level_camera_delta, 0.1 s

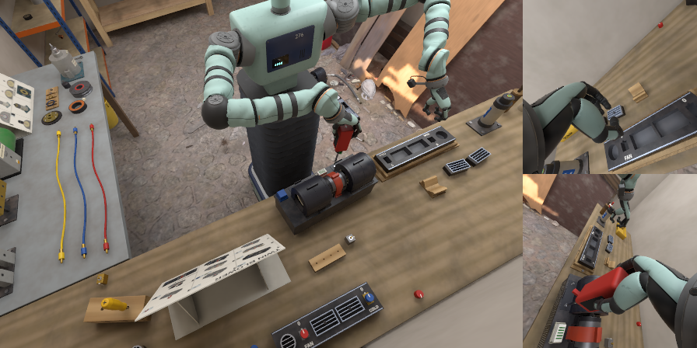R 221 697 592, -1 100 0, 100 1 6, 36, tips 11 13 105, 16 62 105, 3 63 105. L 564 752 698, 0 100 0, -56 -1 83, 9, tips 14 -24 91, 15 -55 91, 5 -37 62. Base. Camera 992, -7 84 54, 100 8 0

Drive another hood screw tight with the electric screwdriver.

R499506501499500498485t504528492i500483496m500490497 L500500500500500500501t500500500i500501500m500500500 B500500500
